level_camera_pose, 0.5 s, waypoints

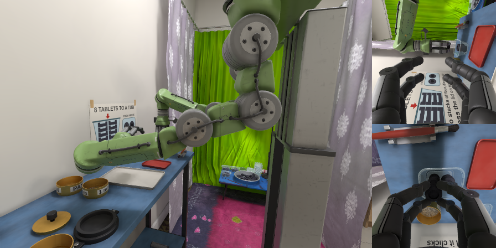R -130 249 991, -1 100 0, -26 -1 -97, 10, tips 19 -14 146, 18 13 146, -18 12 146, -18 -13 146. L -197 174 722, 28 0 96, 0 100 0, 39, tips 18 27 147, 18 -27 147, -18 -27 147, -18 27 146. Base. Camera 338, 0 15 99, 100 -3 0
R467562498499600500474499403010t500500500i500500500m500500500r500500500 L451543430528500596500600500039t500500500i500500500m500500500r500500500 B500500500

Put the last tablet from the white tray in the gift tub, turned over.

R468569498499600500474499403000t499503499i500495498m500495498r500505498 L451544430528500596500600500039i500500499 B500499500
